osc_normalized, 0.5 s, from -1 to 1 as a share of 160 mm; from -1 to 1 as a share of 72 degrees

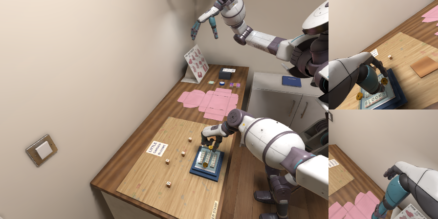R 620 -311 1375, 0 0 -100, 100 0 0, 119, tips 21 -14 152, 30 130 154, 6 130 155. L 573 223 938, 0 0 -100, -97 25 0, 6, tips 7 -39 153, 37 -76 155, 9 -54 88. Base. Camera 642 915 1644, 19 -81 -56, -98 -18 -8

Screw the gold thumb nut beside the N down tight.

[0.000, 0.000, 0.000, 0.000, 0.000, 0.000, -1.00, 0.000, 0.000, 0.000, 0.000, 0.000, 0.000, 0.000, 0.000, 0.000, 0.000, 0.000, 0.000, 0.000, 0.000, 0.000, 1.00, 0.053, -0.069, -0.011, -0.042, 0.073, -0.012, 0.000, 0.000, 0.000, 0.000, 0.000, 0.000]
